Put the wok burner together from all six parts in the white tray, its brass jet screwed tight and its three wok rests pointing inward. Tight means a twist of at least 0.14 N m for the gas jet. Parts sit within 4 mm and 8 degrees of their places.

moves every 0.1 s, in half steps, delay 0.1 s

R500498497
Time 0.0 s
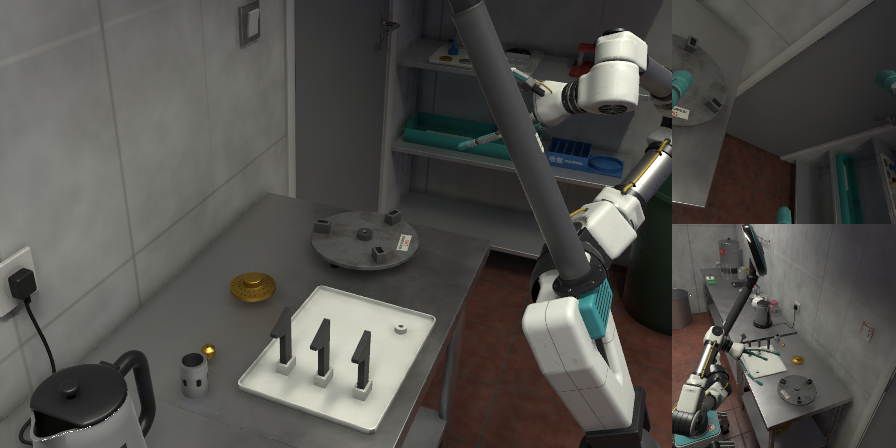C530 R577641601443545568558464573175t500404700i583548700m417548700e684642600

B503504500
B510513500
B519526500
B527538500
B533545500
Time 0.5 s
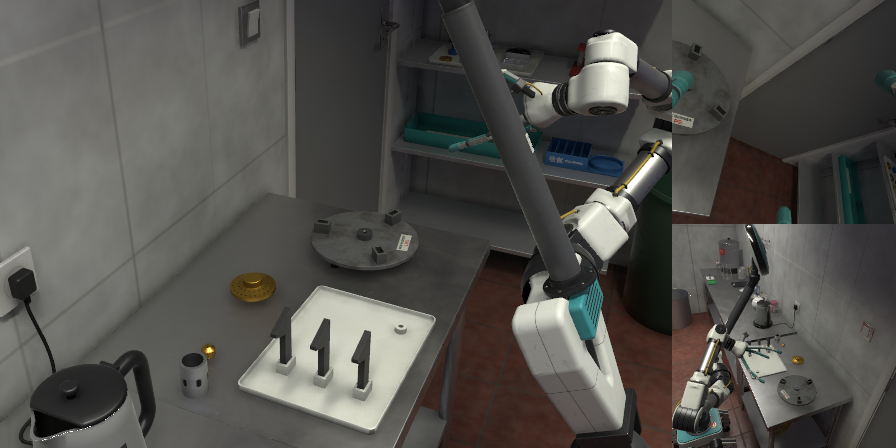C530 R568641596442545568558464573175t500404700i583548700m417548700e674640593

B535547500
B532543501
B526535501
B519523500
R509500508 B509510500
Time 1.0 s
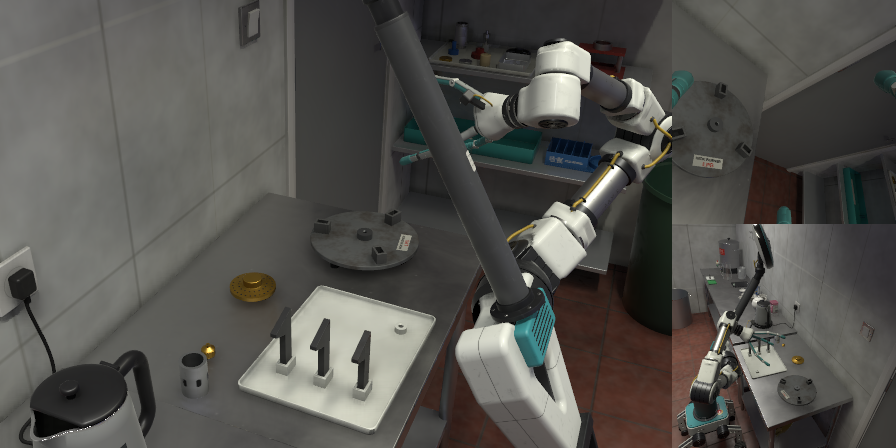C530 R544640581443545568558463573175t500404700i583548700m417548700e652642582

hold
hold
hold
hold
hold
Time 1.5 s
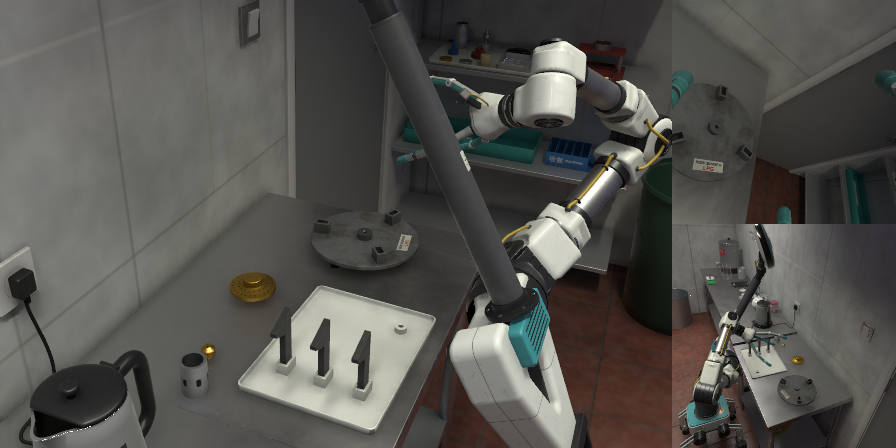C530 R545641583442546568558464573175t500404700i583548700m417548700e652642583

hold
hold
hold
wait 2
R504490495
R506478495501500502500e507488502
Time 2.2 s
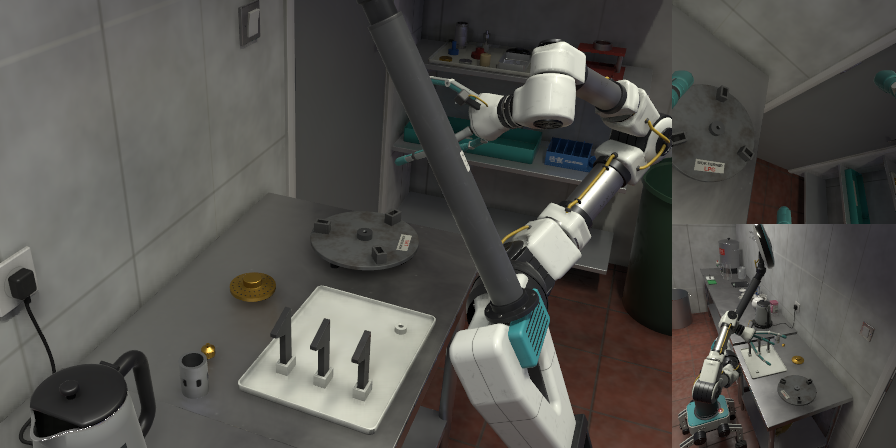C530 R545641582442545568558464573175t500404700i583548700m417548700e652641582

R510462493e514470499
R510448493e521452495
R510438493501500502500e518442491
R504436495e517438490
R502438496e518438491
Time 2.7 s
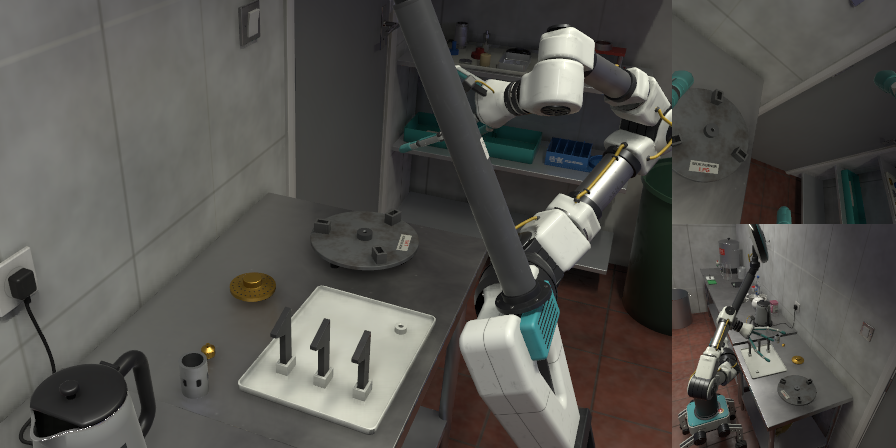C530 R546631582442544568558464573175t500404700i583548700m417548700e656631579

R502444496e518440491
R500446497e518442494
R500446497e517442493
R500448497e516442495
R500448497e518442494
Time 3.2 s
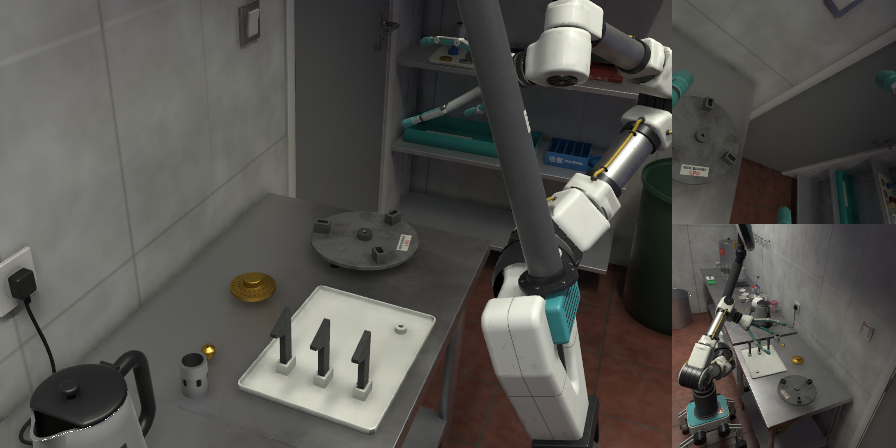C530 R547619581442544568558464573175t500404700i583548700m417548700e660616575

R500450497e516442495
R499450498e515440494
R498448497e514438495
R498448497e514438495
R496448498e511438494
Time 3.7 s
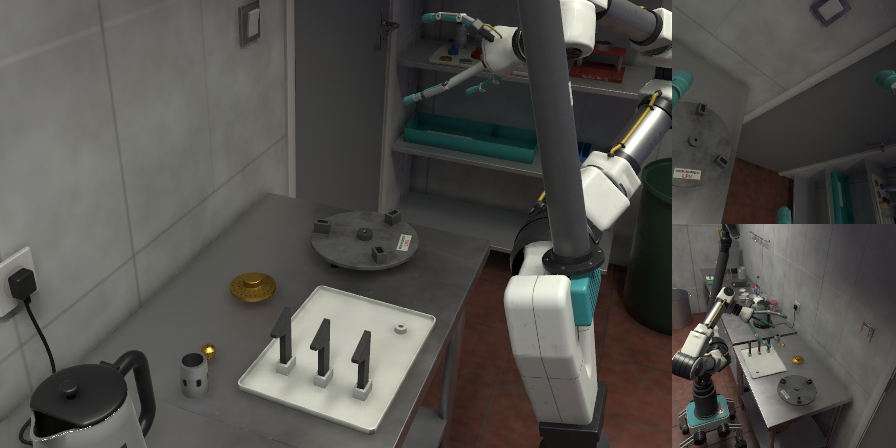C530 R546608581442544568558464573175t500404700i583548700m417548700e663601571

R497450500e511440494
R496454501499500498500e509440496
R494462499e509442498
R494476499e507458502
R494490499
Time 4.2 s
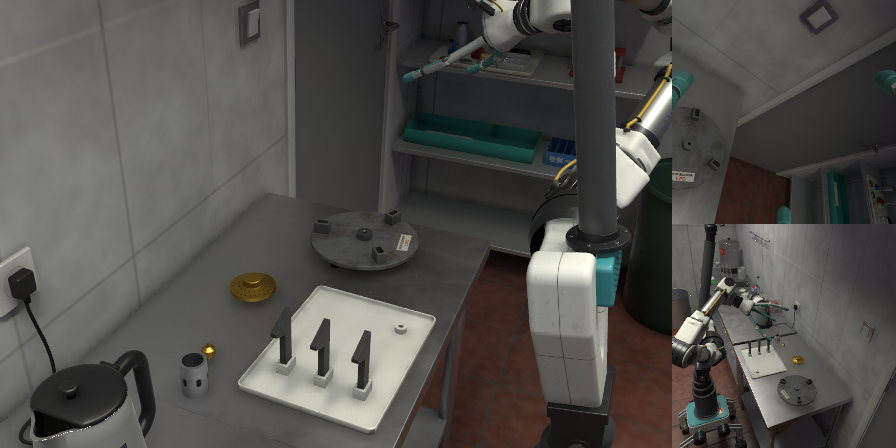C530 R545599582443545568558464573175t500404700i583548700m417548700e664586569

hold
hold
hold
hold
hold
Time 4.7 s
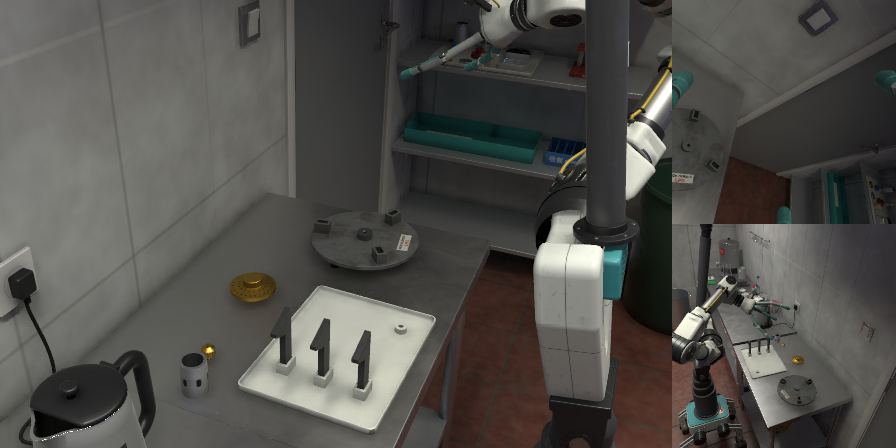C530 R544598582442545568558464573175t500404700i583548700m417548700e664586569

R503496498
R507496502498500501500
R510496507495502504500
R515498514490504507500e515528517
R518500521487506510500e520534517
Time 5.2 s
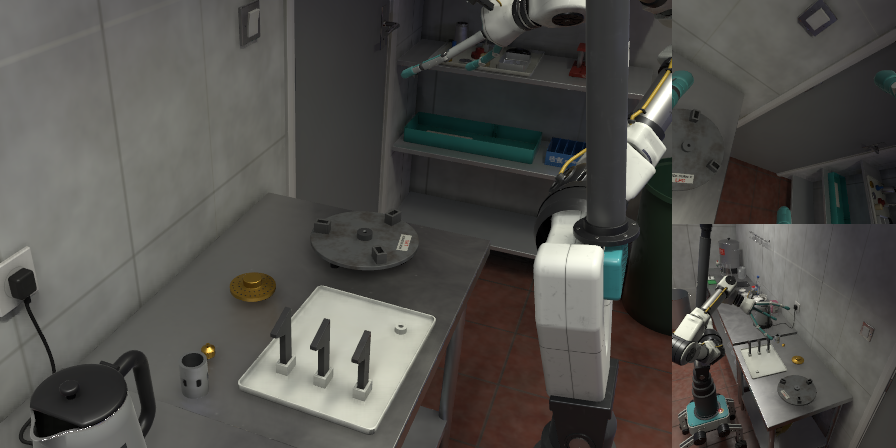C530 R545598584442546568559466573175t500404700i583548700m417548700e665588570

R522502526484506512500e524542519
R525504531482506513500e525550527
R526506535479506515500e525558531
R527508537477508517500e525564534
R527512540473508517500e523570538
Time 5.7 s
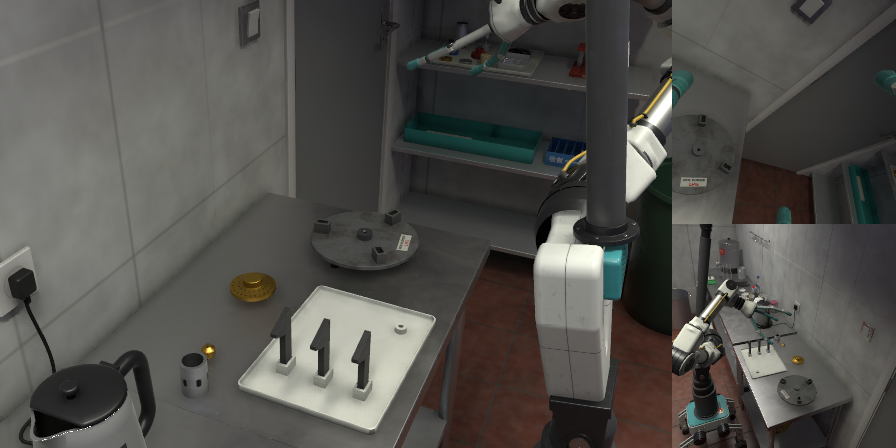C530 R550600590440549564565482574175t500404700i583548700m417548700e671597575

R525518541471506519500e520576540
R521524542469504518500e516582545
R516528538467504519500e510586547
R509532536464502519500e502588550
R500536530464500519500
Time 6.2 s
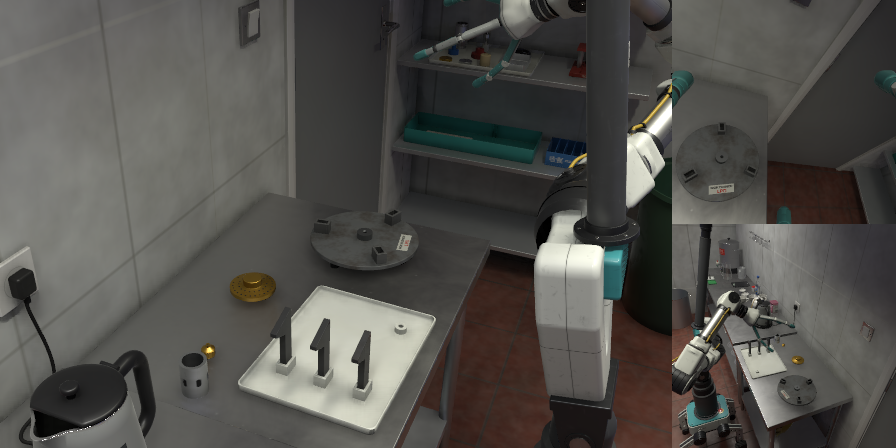C530 R554606599435554554568509573175t500404700i583548700m417548700e674614584

R492538526463498517500
R481538519463494517500
R468538511463492515500e464586559
R458538501464490512500e451580561
R448536491466488508500e439570562
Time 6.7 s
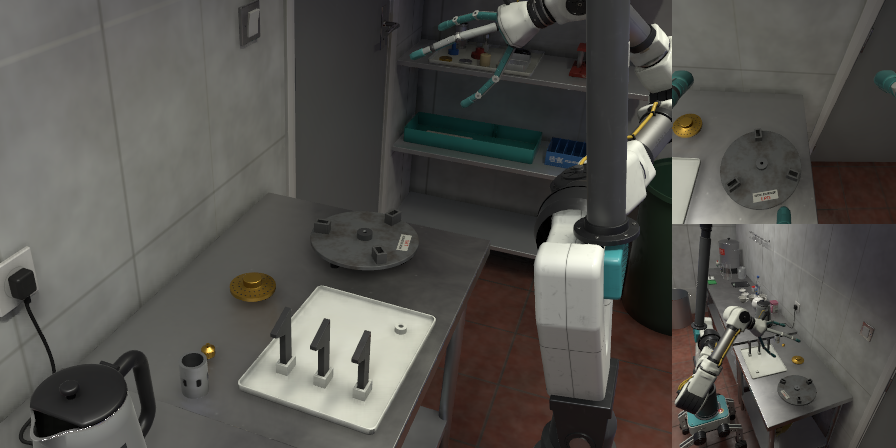C530 R550615603426557535562538569175t500404700i583548700m417548700e667632597

R441530481468486507500e437560556
R434526472471484504500e429546552
R429520461474482502500e427536549
R424518451477482499500e423520544
R423512443480480497500e421508538
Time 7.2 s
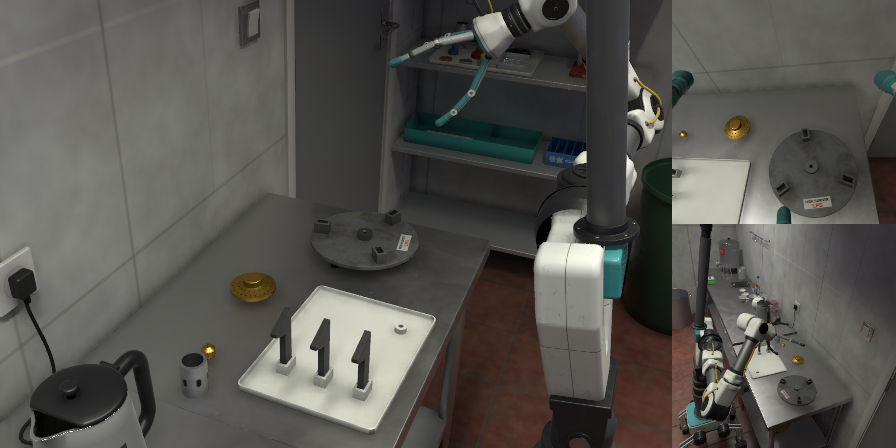C530 R536622598421560512552556564175t500404700i583548700m417548700e650642610

R425508436484482495500e421496534
R428504429488482491500
R425508426499478486500
R421522427518466477500
R419538431536452471500
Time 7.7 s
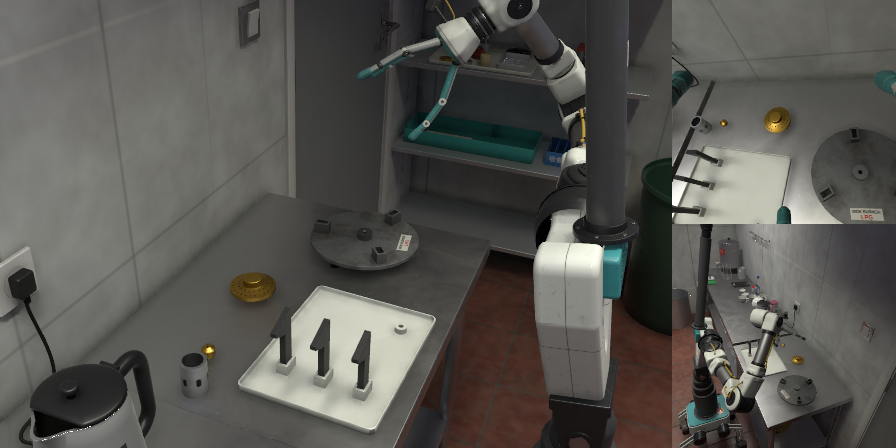C530 R520625583425565495546558567175t500404700i583548700m417548700e624640618

R423548433546444468500e386448507
R431550434549440469500
R442548436549440469500
R446550438546440468500
R447550442545442470500
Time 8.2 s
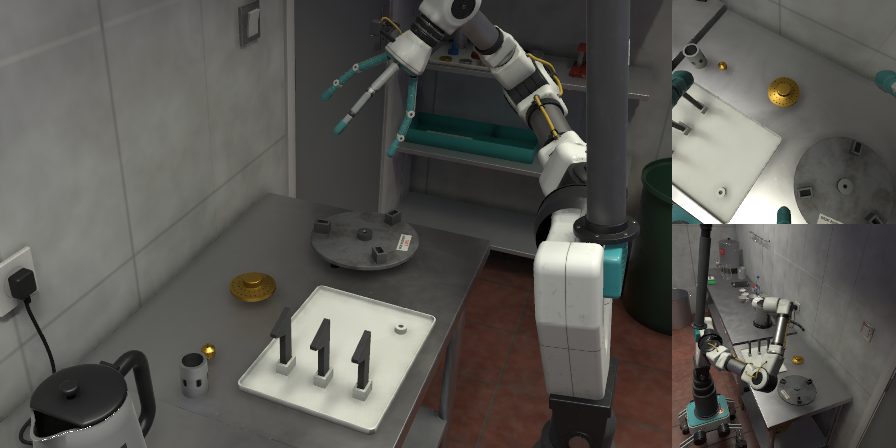C530 R505637569446584493520521596175t500404700i583548700m417548700e595630617

R458544444541446472500
R467540445540448473500
R469538448535450474500
R472536451534454475500
R477532455531458477500
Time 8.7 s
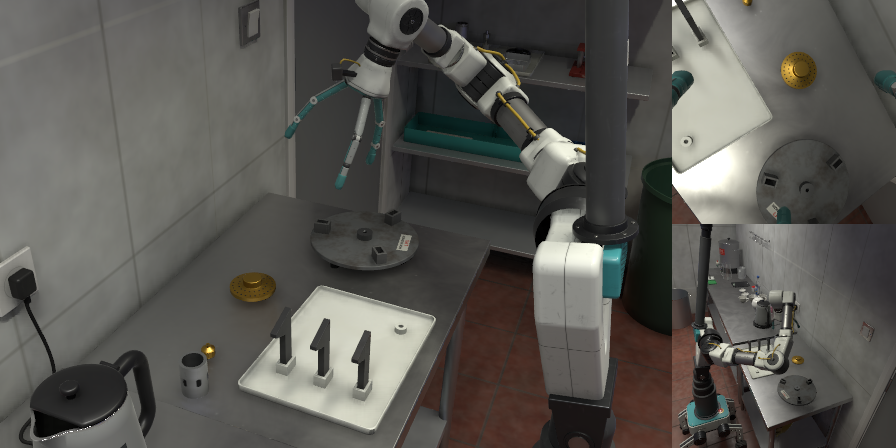C530 R497648558467594502481491598175t500404700i583548700m417548700e572625610

R483528460529462479500
R487524462525464479500
R489520468521468482500
R490516473518474484500
R493512478515478487500
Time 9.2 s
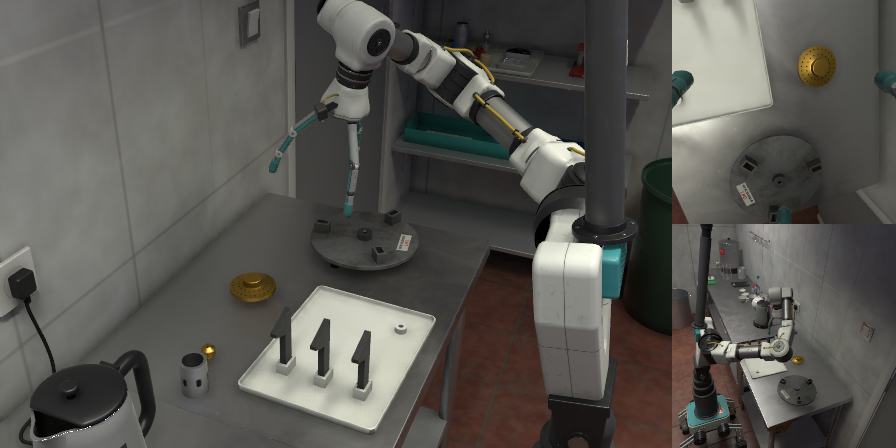C530 R494654551481597514453479585175t500404700i583548700m417548700e558621602

R495510479513482490500
R497508485510486493500
R499504488
Re540426497
Re544428500
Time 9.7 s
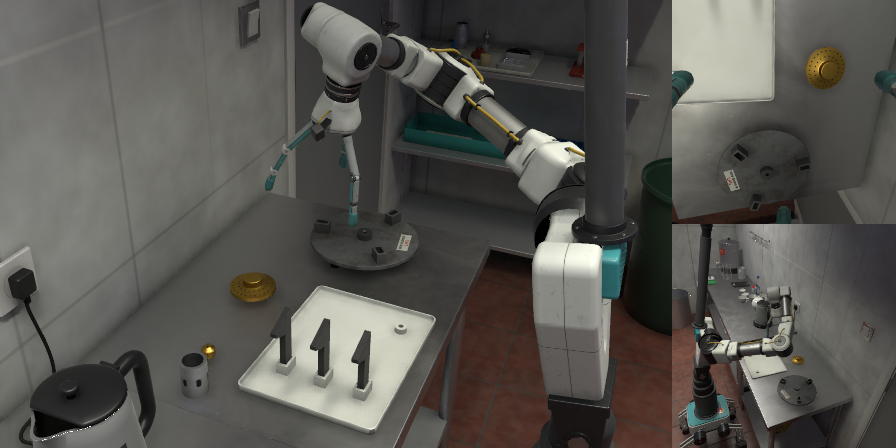C530 R493657549485597519442476578175t500404700i583548700m417548700e554621599

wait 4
R501496494
hold
R502496493
hold
R502496496
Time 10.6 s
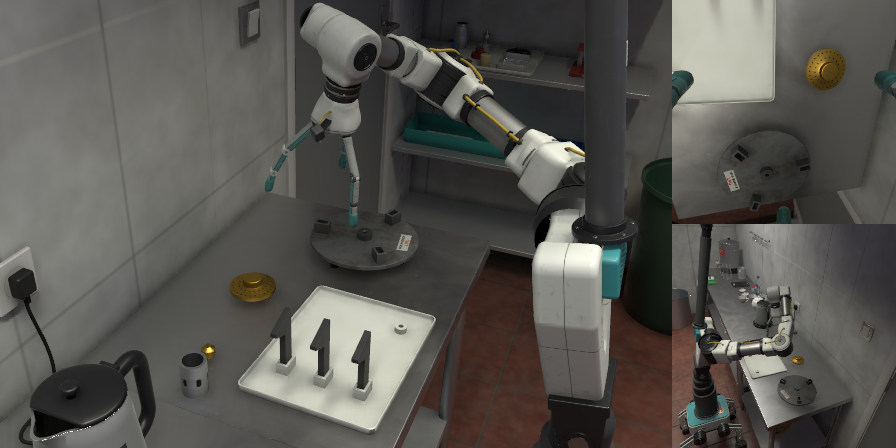C530 R494657548485597519442476578175t500404700i583548700m417548700e554620599

hold
hold
R495504494500498497500t500505500i495497500m505497500e507492502
R489510488500496497500t500511500i491495500m509495500e503488498
R480520483499494496500t500512500i490494500m510494500e498488494
R473526477498494497500t500511500i491495500m510495500e494490492
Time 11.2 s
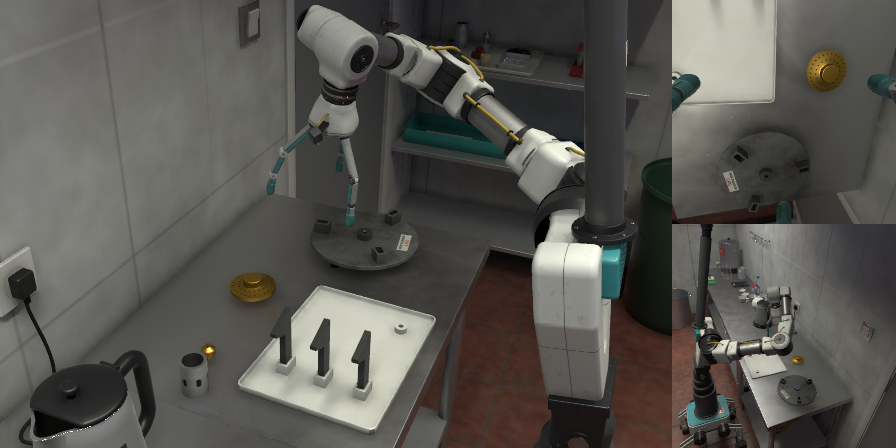C530 R492658547486597519440477577158t500415700i574543700m426543700e553618598

R467532475496494495500t500511500i490495500m510495500e492486489
R464532475496494495500t500511500i491495500m509495500e491480484
R465530473496492495500t500511500i491494500m509494500e491480484
R468528474496492498500t500511500i491494500m509494500
R468532474496492498500t500511500i490494500m509494500
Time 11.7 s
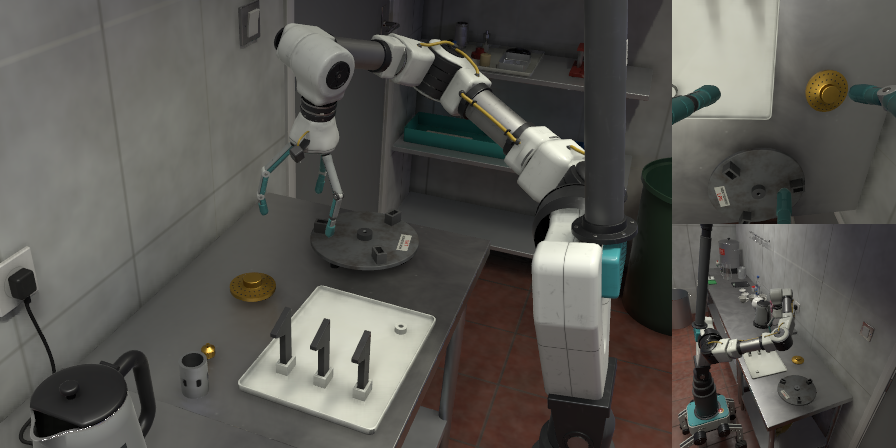C530 R485665542489598516436481574123t500433700i559534700m441534700e551614594

R465536476496492495500t500511500i490495500m510495500e481496484
R464532475496492495500t500511500i490495500m510495500e480494480
R465530473498492497500t500511500i490494500m510494500
R465530473496492498500t500511500i490494500m510494500
R465534476498494497500t500512500i490494500m510494500
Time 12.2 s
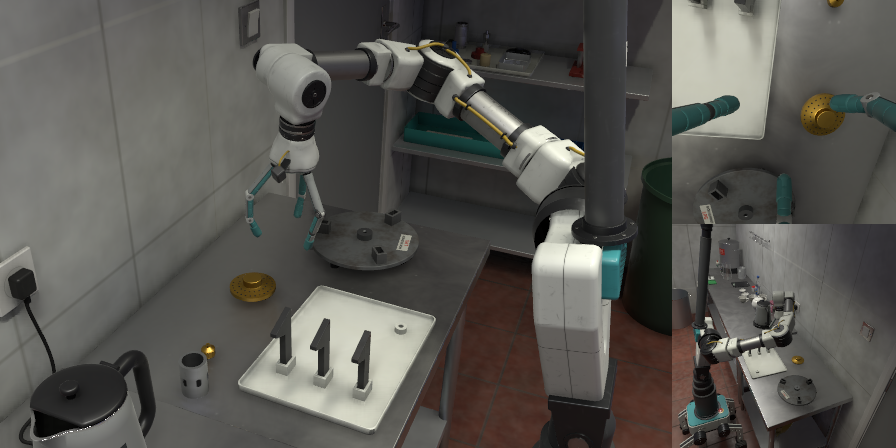C530 R477673536492599513431485571086t500451700i543525700m457525700e545614589

R467532475498494497500t500511500i490494500m510494500
R468532474498492497500t500506499i493496499m507496499
R467532475495492496500t500520496i474485494m526485494
R467534475495492496500t500501500i498499500m502499500
R467534475498492497500t500497501
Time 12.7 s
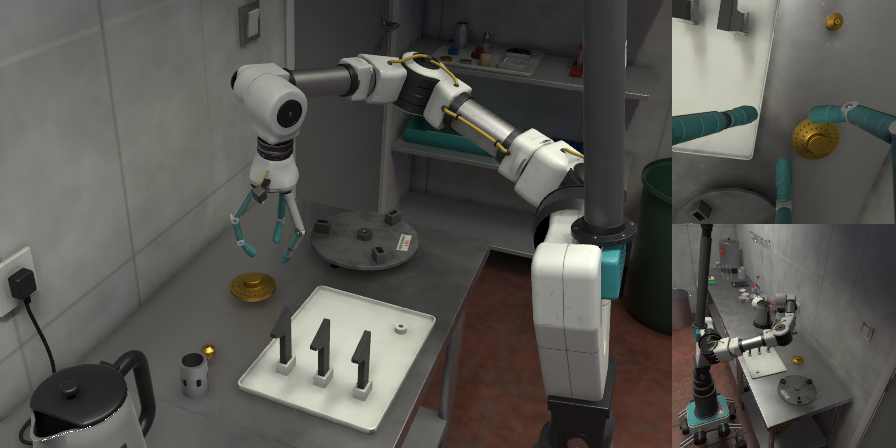C530 R469681531494599509427490567038t500472698i521512697m479512697e538619585

R467532475498492497500
R467532475498494497500
R467532475495494496500
R467534475496492498500
R467534475496492498500
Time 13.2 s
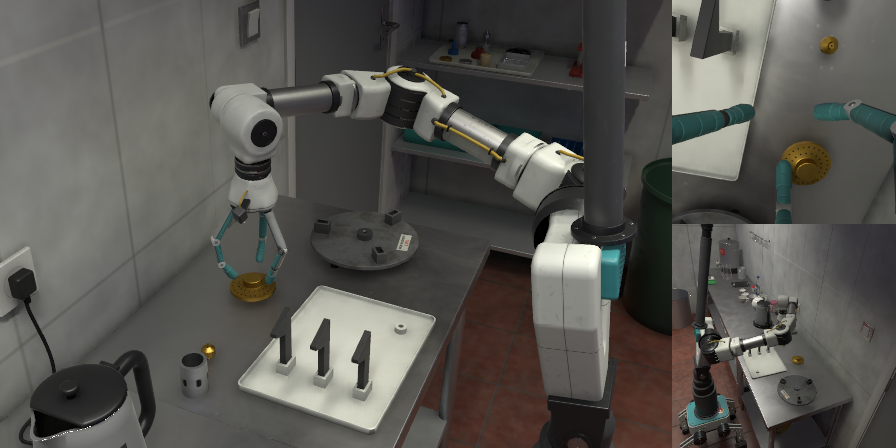C530 R462688526497600506423494563061t500463699i532519699m468519699e532624579

R467534475498492497500
R467534475498492497500
R468534477498492497500
R469534475496492498500
R469534475496494498500
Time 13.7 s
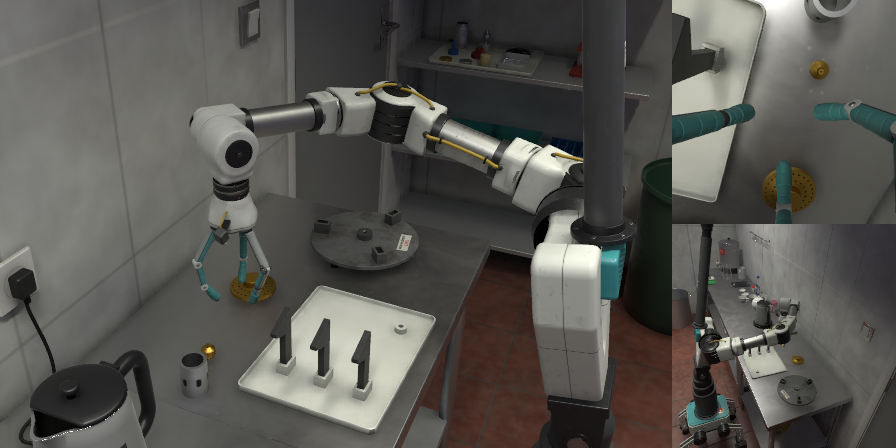C530 R454696521500600504419498559061t500463699i532519699m468519699e526629572

R468536477495492496500
R468536477
R469538478496492498500
R471538477496492498500
R473540480496492498500
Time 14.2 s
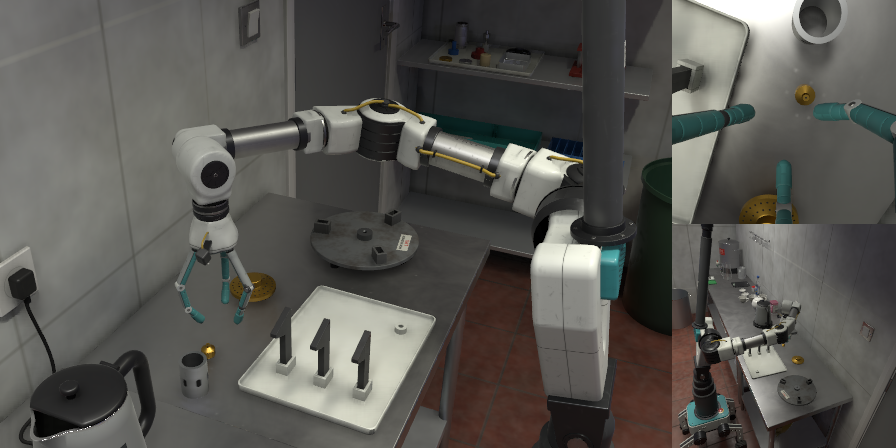C530 R447705517502600500416502554061t500463699i532519699m468519699e521635565

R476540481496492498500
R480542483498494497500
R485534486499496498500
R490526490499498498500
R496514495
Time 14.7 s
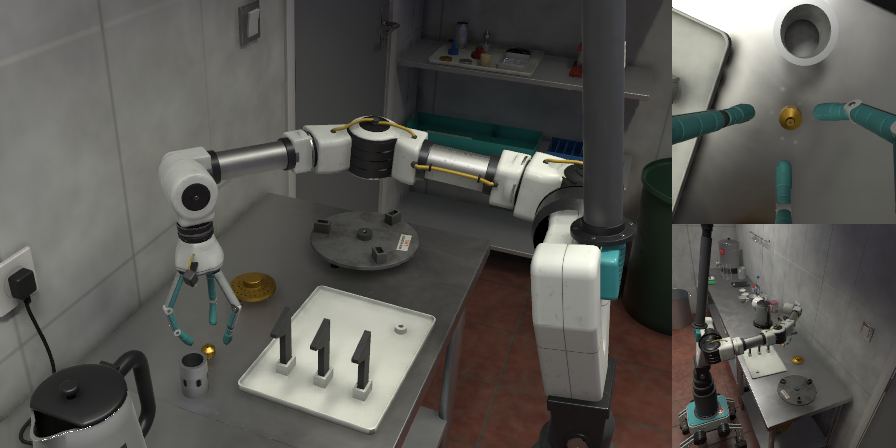C530 R443713513505600498414505550061t500463699i532519699m468519699e517641559

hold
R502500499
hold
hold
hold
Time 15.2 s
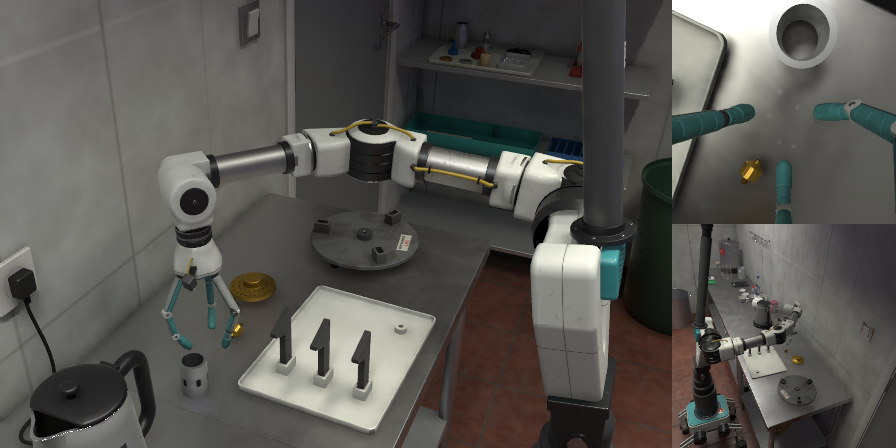C530 R443714513505600498414505550061t500463699i532519699m468519699e517641559

hold
R503492500504504499500t500501500i499499500m501499500
R505488504508512497500t500506500i494497500m506497500
R511486512515522494500t500511500i490494500m510494500
R516486518521530492500t500511498i486492497m514492497
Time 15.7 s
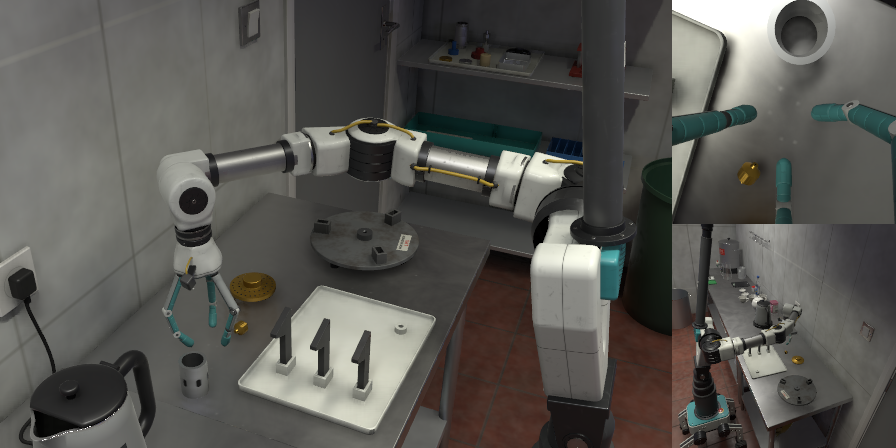C530 R443713515506600501417505556049t500469699i527516700m473516700e517640558

R519490523526532491500t500501500i499500500m501500500
R520494527526534491500t500501501i500500501m500500501
R521498529527536493500t500513497i484491496m516491496
R521500529528536494500t500501500i499499500m501499500
R521502529531534495500t500497501
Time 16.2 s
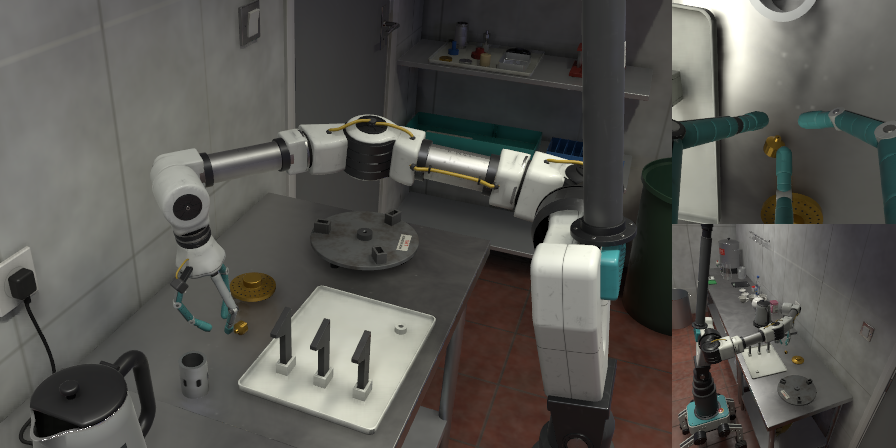C530 R448712522515597518434497575019t500481697i512507697m488507697e516637553

R521506529529534496500t500493502
R522510526529532496500
R521512525528530497500
R516514518522522499500
R511514512514516499500
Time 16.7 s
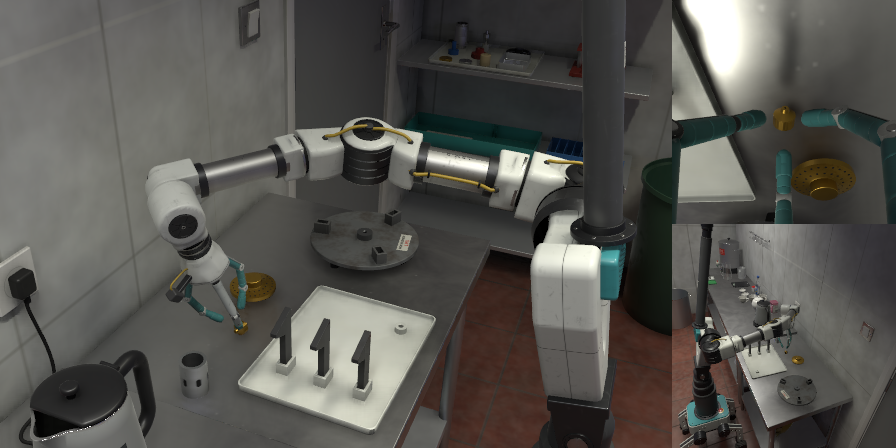C530 R453714529524591533453481586038t500475699i522513699m478513699e514638548

R508508507
hold
hold
hold
R504508502
R508520504
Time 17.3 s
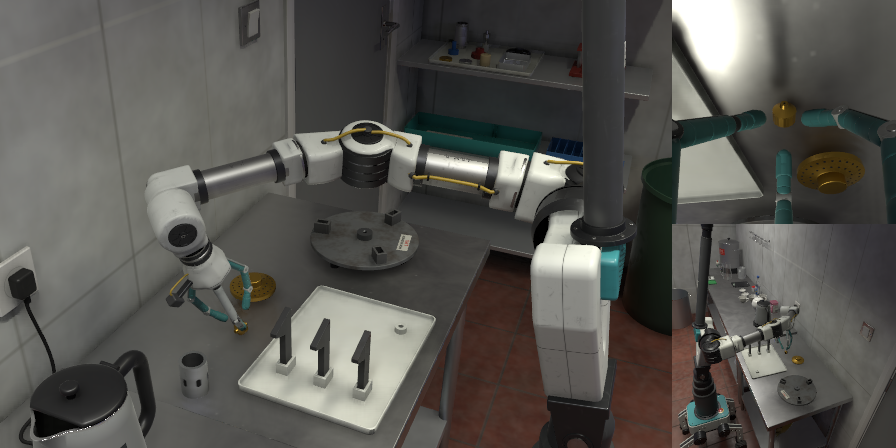C530 R454715530525590534456479587038t500475699i522513699m478513699e514638548

R510532507
R509534506
R506530505
R505522504
R503512500
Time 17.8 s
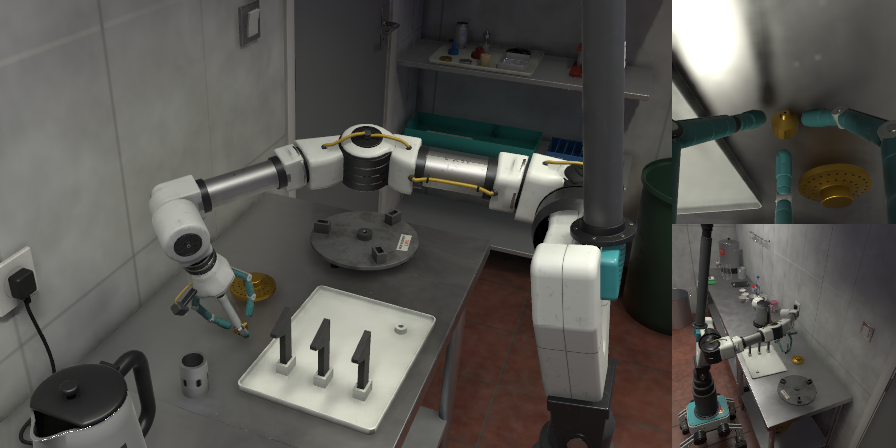C530 R455722532525590534456479587038t500475699i522513699m478513699e514642550

hold
hold
Rt500504500i497498500m504498500
hold
Ri497498500
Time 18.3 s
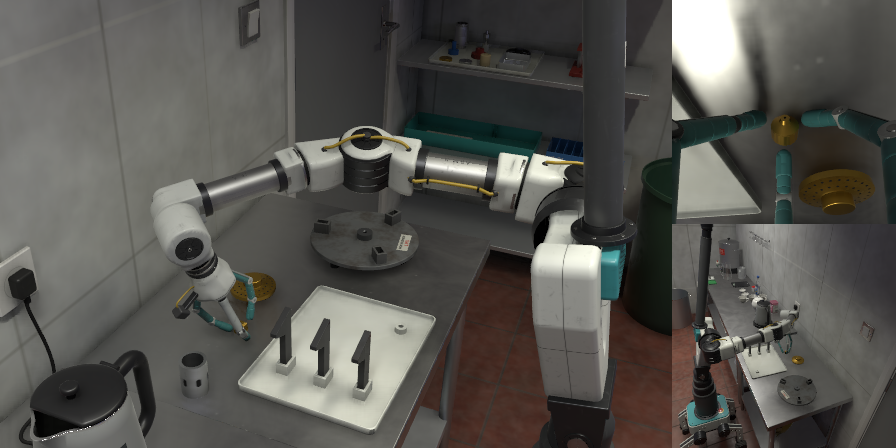C530 R455723532525591534456479587033t500477699i520512699m480512699e514642550

Rt500504500i497498500m504498500
Ri497498501
Rt500504500i497498500m503498500
Rt500501500i499499500
Rt500505498i493495497m508495497
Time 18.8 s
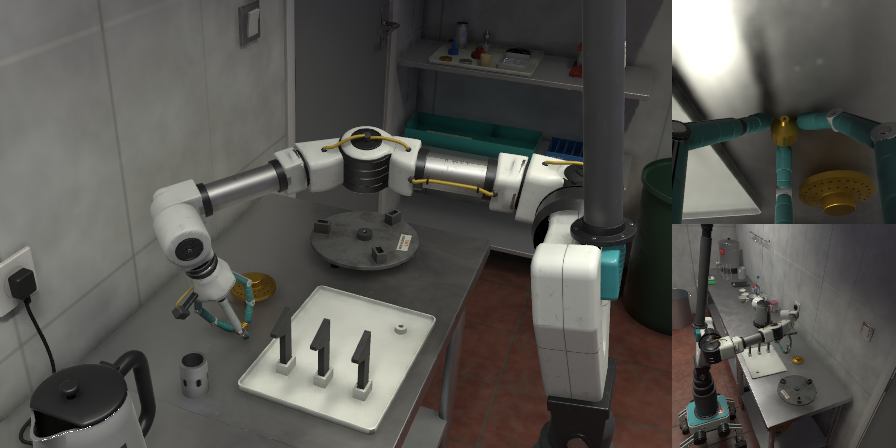C530 R455723532525591534456479587026t500481699i517510700m484510699e514642550

Rt500510497i487492495m513492495
Rt500512496i485491494m515492494
R503494498i487490495m511494496
R503488498t500507498i493492497m506497498
R502476499
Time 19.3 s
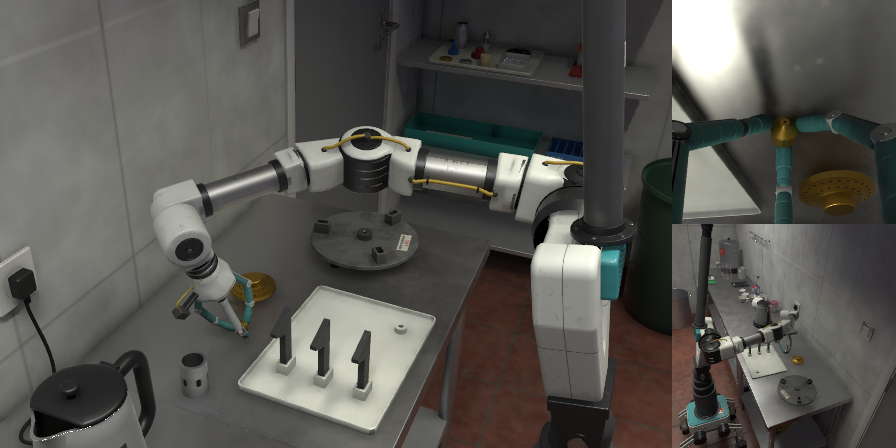C530 R455723532525590534456479587021t500483698i515510698m487508698e514642551

R502464499
R500462497i492492497
R503466498
R500476497t500509497i490490496m508495497
Rt500510497i488489495m509494497
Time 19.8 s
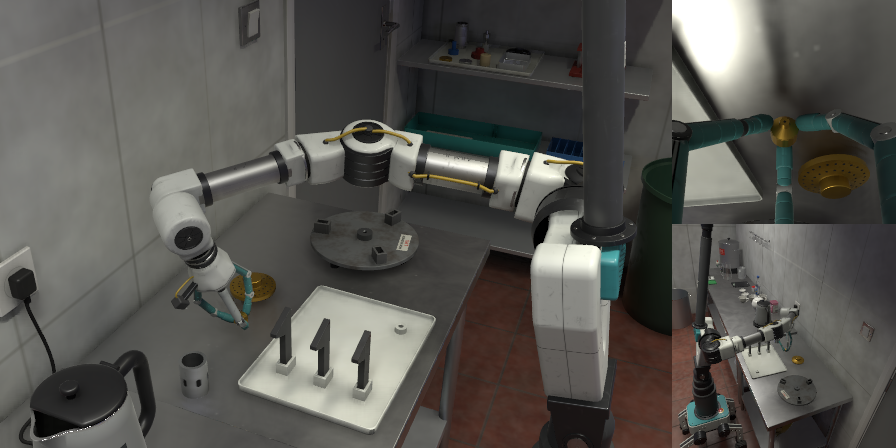C530 R455717532525591534456479587021t500482699i515510699m487508698e515638551

Rt500511497i488488495m510494497
hold
hold
R507490502502504503500m508494497
R511480512504510505500
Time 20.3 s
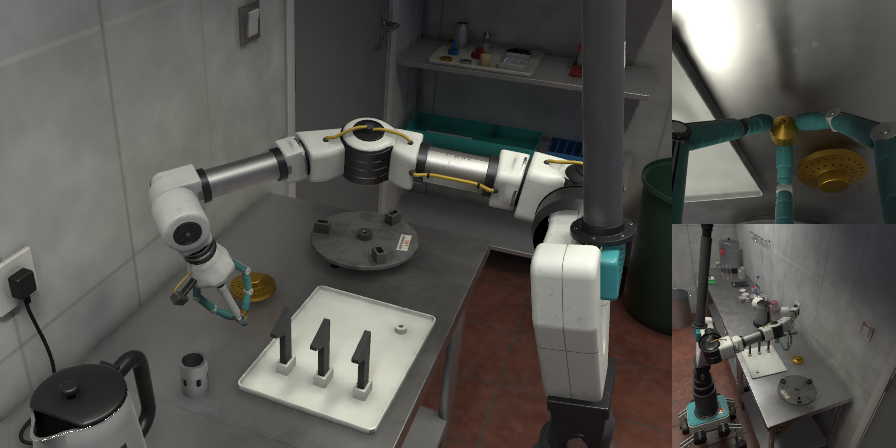C530 R455716532525591534456479587021t500482699i516509699m488508698e515638551

R519470526506522511500
R527468540506532515500
R532470551507540517500e529472563
R536474555509542518500
R536478555507542517500
